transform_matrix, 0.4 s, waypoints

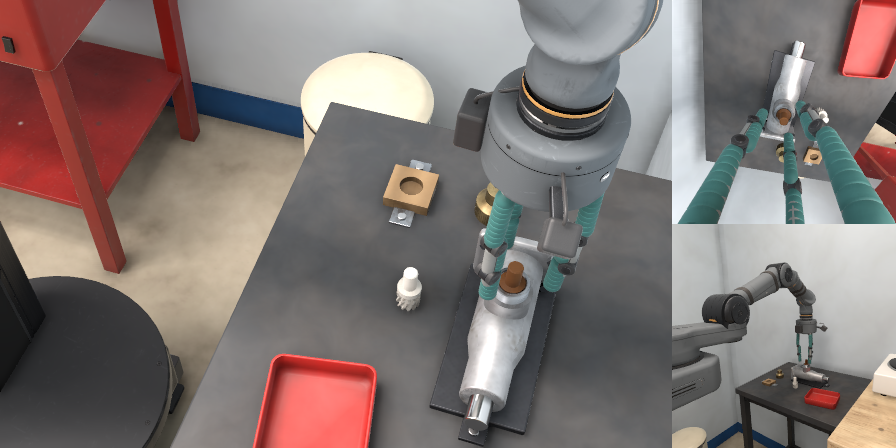R 690 -14 119, -1 0 -100, -55 -84 0, 52. Camera 687 -506 792, -19 57 -80, 95 31 0
matrix: 0.837 -0.548 -0.009 0.690 -0.548 -0.837 0.000 -0.014 -0.008 0.005 -1.000 0.119; gripper: 0.052

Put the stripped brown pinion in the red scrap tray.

matrix: 0.836 -0.548 -0.004 0.690 -0.548 -0.836 -0.003 -0.013 -0.002 0.005 -1.000 0.108
